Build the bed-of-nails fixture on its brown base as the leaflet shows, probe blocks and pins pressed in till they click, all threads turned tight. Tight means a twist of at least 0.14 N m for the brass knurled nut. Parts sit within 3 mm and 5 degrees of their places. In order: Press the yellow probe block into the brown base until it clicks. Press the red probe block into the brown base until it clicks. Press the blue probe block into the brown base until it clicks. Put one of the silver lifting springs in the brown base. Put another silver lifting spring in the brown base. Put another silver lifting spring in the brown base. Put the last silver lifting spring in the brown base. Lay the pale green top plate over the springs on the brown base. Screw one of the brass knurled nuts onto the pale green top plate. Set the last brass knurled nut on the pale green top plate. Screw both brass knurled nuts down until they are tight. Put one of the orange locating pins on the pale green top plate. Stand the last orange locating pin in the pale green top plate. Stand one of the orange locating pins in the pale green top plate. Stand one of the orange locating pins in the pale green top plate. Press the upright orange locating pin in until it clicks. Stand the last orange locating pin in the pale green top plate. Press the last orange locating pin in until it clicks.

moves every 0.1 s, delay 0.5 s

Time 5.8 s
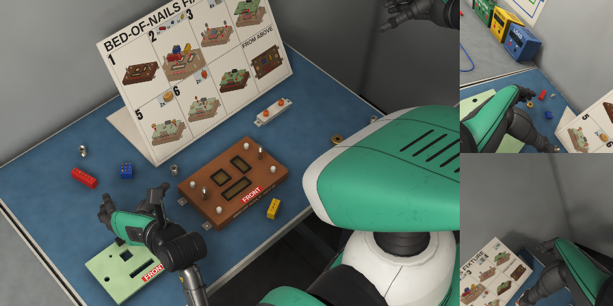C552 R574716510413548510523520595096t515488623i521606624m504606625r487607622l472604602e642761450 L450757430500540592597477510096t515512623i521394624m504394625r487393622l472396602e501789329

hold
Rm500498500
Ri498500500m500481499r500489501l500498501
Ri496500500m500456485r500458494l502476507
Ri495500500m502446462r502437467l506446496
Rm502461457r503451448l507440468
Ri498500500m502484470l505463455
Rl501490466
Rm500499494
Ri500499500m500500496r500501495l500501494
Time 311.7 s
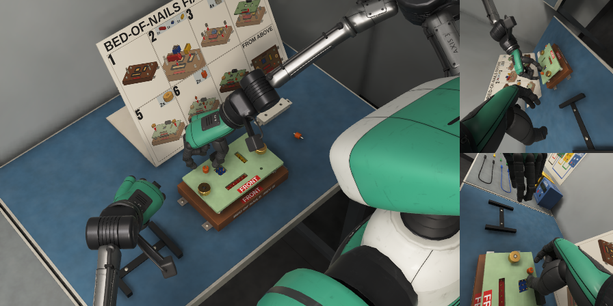C552 R483767455497600500400497491017t515524624i515569626m506543574r490540566l478540558e579676477 L454751414467590529445507417046t515483624i524422626m506422626r490460566l478461560e459715298

R510479503506494504500e520493502
R521487510510491505500e529495504
R528493515513489507500
R530494517513488507500
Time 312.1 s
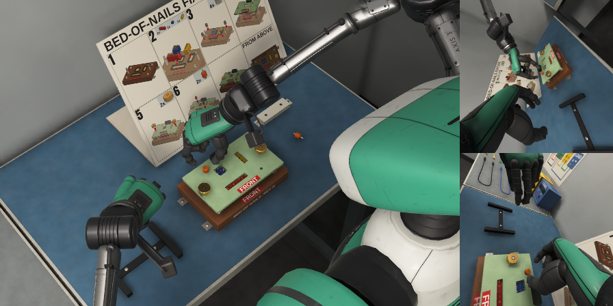C552 R483762455497600500400497491017t515524624i515569626m506543574r490540566l479539559e581673477 L454751414467590529445507417046t515483624i524422626m506422626r490460566l478461560e459715298

R530495517513488507500
R530496517513488507500
R530499517514488507500
R530503517514488507500
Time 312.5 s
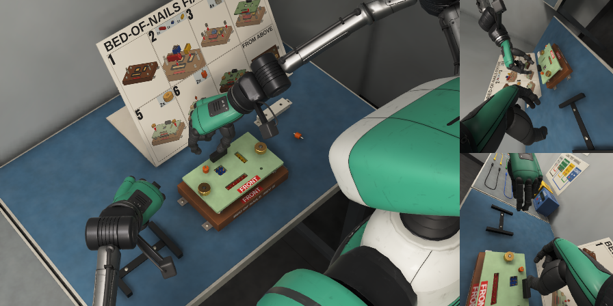C552 R489755457490599511402492480017t515524624i515569626m506543574r490540566l479539560e592671478 L454751414467590529445507417046t515483624i524422626m506422626r490460566l478461560e459715298

R530508517513488507500
R530513517513488507500
R530519518513488507500
R530523518514489506500
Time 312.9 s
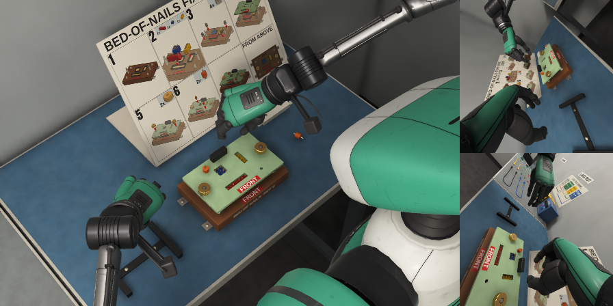C552 R501753465476593527409487461017t515524624i515569626m506543574r490540566l479539560e611673478 L454751414467590529445507417046t515483624i524422626m506422626r490460566l478461560e459715298

R530526518514489506500
R530528518513488507500
R531529519513488507500e511505495
R531529518513489506500
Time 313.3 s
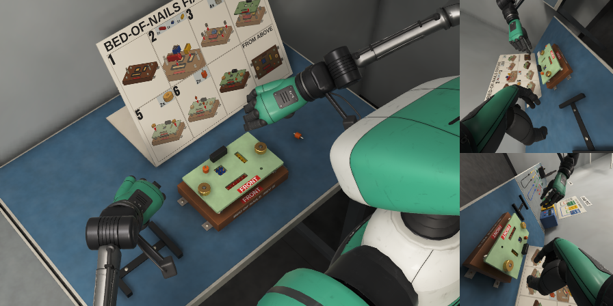C552 R514756473460583538419487442017t515524624i515569626m506543574r490540566l479539560e627679475 L454751414467590529445507417046t515483624i524422626m506422626r490460566l478461560e459715298

R526529515511491505500
R517529510508494504500
R509524505504497501500
R504515502501499500500
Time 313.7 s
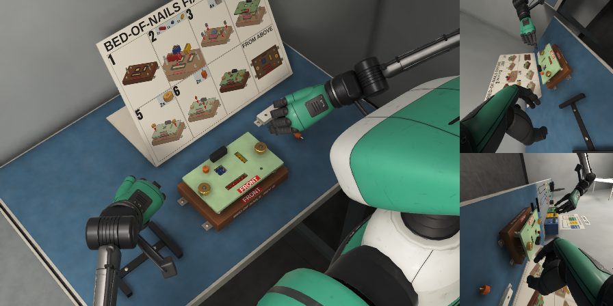C552 R526767480444569545432492427017t515524624i515569626m506543574r490540566l479539560e635683472 L454751414467590529445507417046t515483624i524422626m506422626r490460566l478461560e459715298

R501507501
R500503500
hold
R500500500
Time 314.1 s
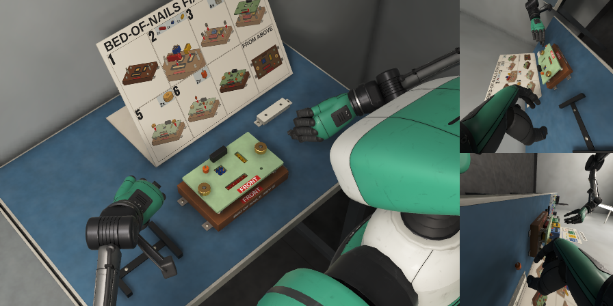C552 R535779485433558547442498419017t515524624i515569626m506543574r490540566l479539560e638690472 L454751414467590529445507417046t515483624i524422626m506422626r490460566l478461560e459715298

hold
hold
hold
R500502499
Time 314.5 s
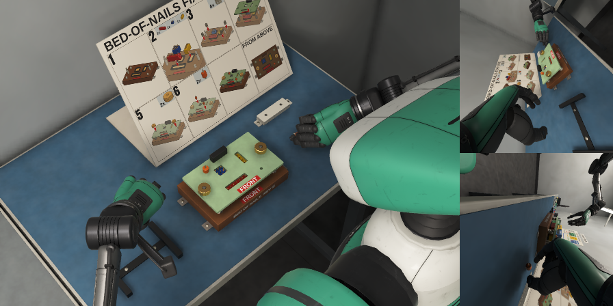C552 R535782486433558546442499418017t515524624i515569626m506543574r490540566l479539560e638692472 L454751414467590529445507417046t515483624i524422626m506422626r490460566l478461560e459715298

R500505498500499500500
R501506499
R500505500
R500503500
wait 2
